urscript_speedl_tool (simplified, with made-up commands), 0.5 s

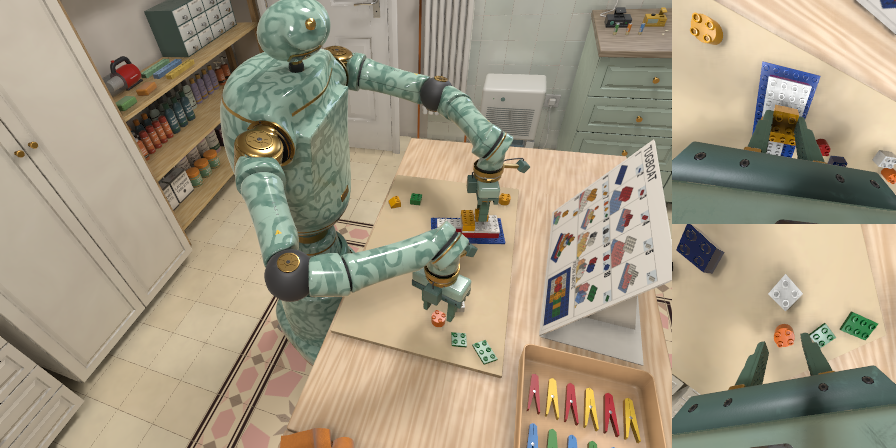R 133 774 520, 1 100 0, 78 -1 -62, 46. L 296 748 796, 1 100 0, -15 0 -99, 30. Base. Camera 834, -9 68 73, 99 13 0

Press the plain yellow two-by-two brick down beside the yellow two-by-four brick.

right: speedl(in_tool([0.000, 0.000, 0.000, 0.00, 0.00, 0.00]), a=5)
right: rq_move(148)
left: speedl(in_tool([-0.003, 0.000, 0.032, 0.00, 0.01, 0.00]), a=5)
left: rq_move(255)
set_base([0.000, 0.000, 0.000])
